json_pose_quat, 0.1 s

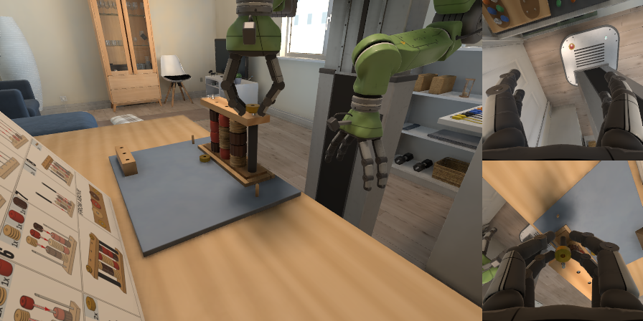R 397 130 981, 0 0 -100, 80 -60 0, 21, tips 19 -18 146, 18 18 146, -18 20 147, -18 -20 147. L 142 197 808, 0 0 -100, -26 -97 0, 126, tips 18 74 147, 18 -74 147, -18 -74 147, -18 74 147. Base. Camera 665 528 1095, -47 -77 -43, -85 52 0
{"right": {"position": [0.397, 0.130, 0.981], "rotation": [0.001, 0.896, 0.445, 0.001], "gripper": 0.021, "thumb": [0.019, -0.018, 0.146], "index": [0.018, 0.018, 0.146], "middle": [-0.018, 0.020, 0.147], "ring": [-0.018, -0.020, 0.147]}, "left": {"position": [0.142, 0.197, 0.808], "rotation": [0.002, -0.992, 0.130, 0.000], "gripper": 0.126, "thumb": [0.018, 0.074, 0.147], "index": [0.018, -0.074, 0.147], "middle": [-0.018, -0.074, 0.147], "ring": [-0.018, 0.074, 0.147]}, "base": [0.000, 0.000, 0.000]}

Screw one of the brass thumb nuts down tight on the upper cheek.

{"right": {"position": [0.390, 0.119, 0.981], "thumb": [0.019, -0.019, 0.146], "index": [0.018, 0.019, 0.146], "middle": [-0.018, 0.005, 0.142], "ring": [-0.018, -0.005, 0.142]}}
